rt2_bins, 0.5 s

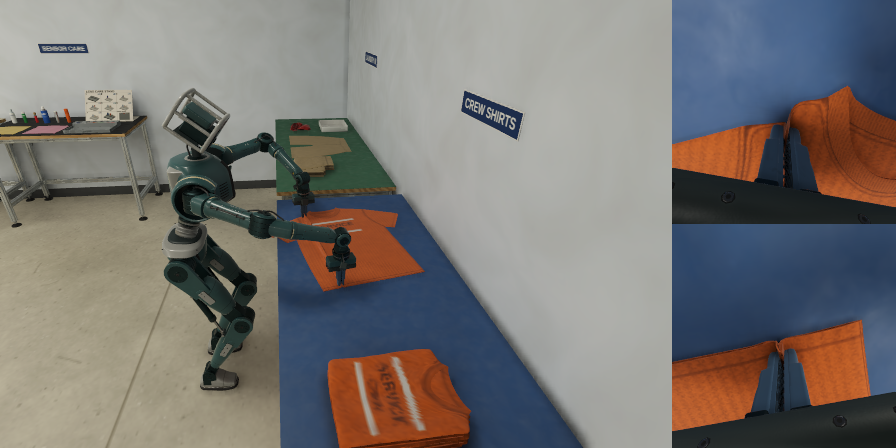R 590 -380 815, 0 0 -100, -98 -19 0, 3. L 478 230 815, 0 0 -100, 98 18 0, 4. Base. Camera 397 -1622 1756, 12 87 -47, 99 -13 1

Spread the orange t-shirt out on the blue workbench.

0 130 130 154 128 125 126 253 137 132 155 128 127 127 252 128 128 128
